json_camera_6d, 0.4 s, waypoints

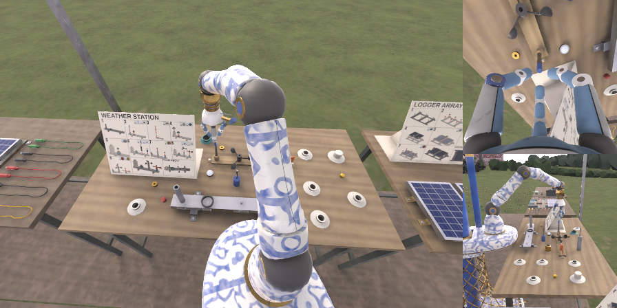R -75 -81 810, 0 64 76, -82 44 -37, 30, tips 0 -23 147, 20 11 146, -20 11 146. Base. Head -14 50. Camera 755, 0 -64 -77
{"arm": {"position": [-0.075, -0.081, 0.810], "rotation": [0.577, 0.626, -0.525, -0.817, 0.439, -0.374], "gripper": 0.030, "thumb": [0.000, -0.023, 0.147], "index": [0.020, 0.011, 0.146], "middle": [-0.020, 0.011, 0.146]}, "base": [0.000, 0.000, 0.000], "head": [-0.248, 0.878]}

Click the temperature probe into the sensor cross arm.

{"arm": {"position": [-0.075, -0.056, 0.842], "rotation": [0.577, 0.630, -0.519, -0.817, 0.442, -0.370], "gripper": 0.030, "thumb": [0.000, -0.023, 0.147], "index": [0.020, 0.012, 0.147], "middle": [-0.020, 0.011, 0.147]}, "base": [0.000, 0.000, 0.000], "head": [-0.245, 0.879]}
